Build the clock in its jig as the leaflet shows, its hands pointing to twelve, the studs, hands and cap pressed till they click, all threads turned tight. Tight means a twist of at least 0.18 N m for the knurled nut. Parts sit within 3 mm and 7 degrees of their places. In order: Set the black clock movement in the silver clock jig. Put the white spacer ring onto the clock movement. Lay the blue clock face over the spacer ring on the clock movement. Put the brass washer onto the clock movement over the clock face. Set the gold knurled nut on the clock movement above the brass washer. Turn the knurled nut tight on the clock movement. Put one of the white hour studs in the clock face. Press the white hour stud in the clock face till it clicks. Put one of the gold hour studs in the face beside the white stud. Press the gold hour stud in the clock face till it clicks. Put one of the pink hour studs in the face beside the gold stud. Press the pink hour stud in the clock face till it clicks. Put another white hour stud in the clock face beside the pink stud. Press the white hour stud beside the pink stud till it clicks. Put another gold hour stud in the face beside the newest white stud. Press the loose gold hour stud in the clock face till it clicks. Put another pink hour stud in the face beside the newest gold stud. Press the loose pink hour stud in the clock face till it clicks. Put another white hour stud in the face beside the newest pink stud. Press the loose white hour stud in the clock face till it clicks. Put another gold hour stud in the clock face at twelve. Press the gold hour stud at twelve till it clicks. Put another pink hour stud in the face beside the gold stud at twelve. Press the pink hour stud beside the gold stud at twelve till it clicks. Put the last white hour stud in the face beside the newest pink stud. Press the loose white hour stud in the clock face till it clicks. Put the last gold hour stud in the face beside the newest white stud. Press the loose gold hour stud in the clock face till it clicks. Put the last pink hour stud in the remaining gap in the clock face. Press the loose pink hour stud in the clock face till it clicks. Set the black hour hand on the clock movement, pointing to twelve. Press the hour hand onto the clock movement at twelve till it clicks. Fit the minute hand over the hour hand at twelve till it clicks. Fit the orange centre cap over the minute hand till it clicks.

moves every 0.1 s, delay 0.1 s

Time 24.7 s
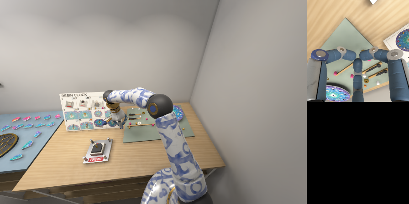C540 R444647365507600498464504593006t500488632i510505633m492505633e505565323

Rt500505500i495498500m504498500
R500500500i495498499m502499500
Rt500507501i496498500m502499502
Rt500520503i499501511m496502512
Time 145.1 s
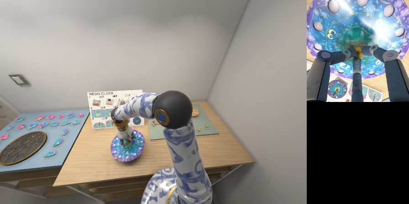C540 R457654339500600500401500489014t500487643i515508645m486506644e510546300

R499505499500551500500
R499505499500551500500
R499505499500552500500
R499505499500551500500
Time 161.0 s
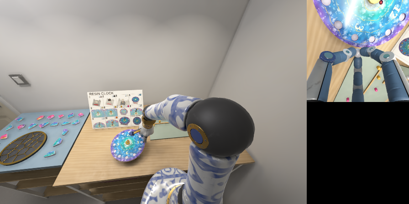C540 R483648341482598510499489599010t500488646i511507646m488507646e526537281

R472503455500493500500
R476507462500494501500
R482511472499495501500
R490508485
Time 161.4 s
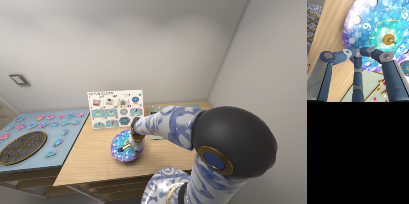C540 R473650323481598509490489599010t500488646i511507646m488507646e526536274

hold
hold
hold
R500504500
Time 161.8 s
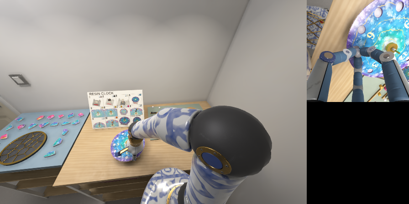C540 R471652321481598508489490599010t500488646i511507646m488507646e525536274

R500507498
R500507498
R500506500
hold
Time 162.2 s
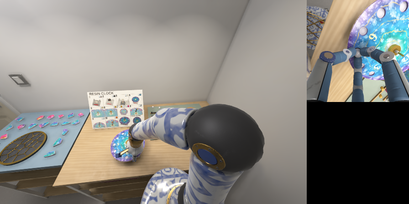C540 R471655320481598508489490599010t500488646i511507646m488507646e524536276

hold
R500499501
R500500503
hold
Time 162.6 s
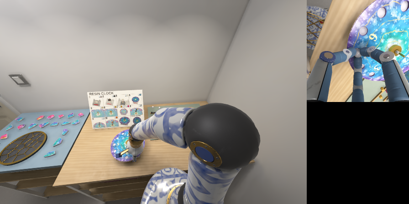C540 R471655321481598508489490599010t500488646i511507646m488507646e524536276

hold
hold
Rt500505498i494497497m506496497
Rt500499500i499500500m501500500
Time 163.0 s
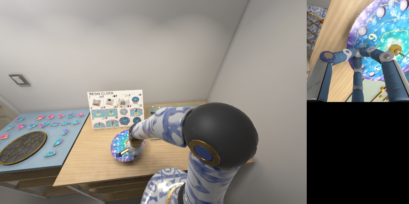C540 R471655321481598508489490599010t500488646i511507646m488507646e524536277

Ri501500500m499501500
Rt500499500i501501500m499501500
Rt500499500i502501500m498501500
Rt500498500i502502500m498502500
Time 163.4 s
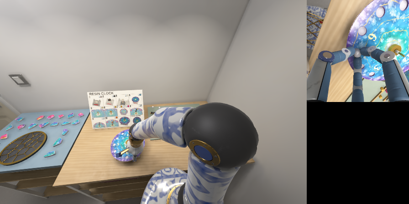C540 R471655321481598508489490599014t500485647i512507646m486507646e524536277

Rt500495499i504503500m496503500
Rt500494499i504502500m497502500
Rt500496500
hold
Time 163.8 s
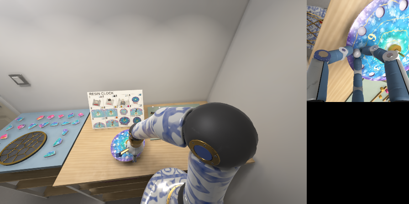C540 R471655321481598508489490599023t500480646i516510646m483510646e524536277

R500497498503500498500
R499492496509501494500t500501500
R499490494513502491500t500505500i497498500m504498500
R499494494514502490500
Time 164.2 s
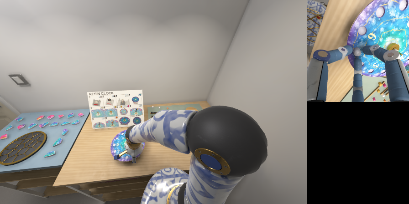C540 R471653320487598516489482598024t500480646i517510646m483510646e524536274

R499497496511501492500t500504500i496498500
R499499498506501496500t500504498i494497497m505497497
Rt500514493i482490490m517490490
Rt500503499i497498499m503498499
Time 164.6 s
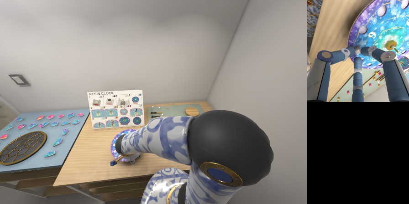C540 R471652319496596529488471595011t500486645i511507645m488507645e524536272

Rt500509495i489493493m512493493
Rt500497503i503502504m497503504
Rt500498503i502502504m498502504
Rt500498503i502502504m498502504
Rt500502501i498499501m502499501
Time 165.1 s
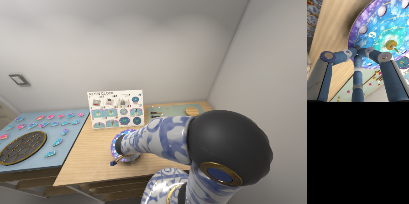C540 R471652319496596529488471595005t500489646i508505646m491505646e524536272

Rt500504500i496498500m504498500
Rt500504500i496497500m504497500
Rt500504500i496498500m504498500
R500500501t500504499i497498498m504498498
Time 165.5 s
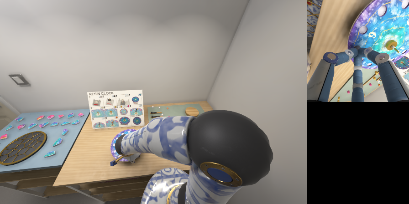C540 R471652319496596529488471595000t500491647i507504648m493504647e524536272

R500502501t500504498i493496496m506497496
R500503501t500504498m507496496
R500504501t500504498
R500505502
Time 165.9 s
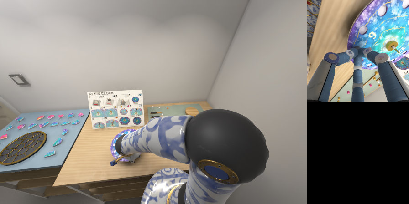C540 R471653320496596529488471595000t500492647i506503647m494504647e523536273

R500508502
R500510503499500502500
R501510503499499506500
R501511504497499504500m506497498
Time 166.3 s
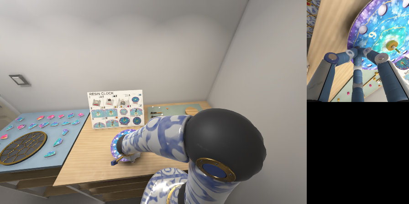C540 R471653321494595529489470595000t500492647i506503647m494503646e522536274

R499512505493500497500t500507497i490496495m509496497
R497513504495501491500
R497514502502501489500
R498514501506501492500i489495495m510496496
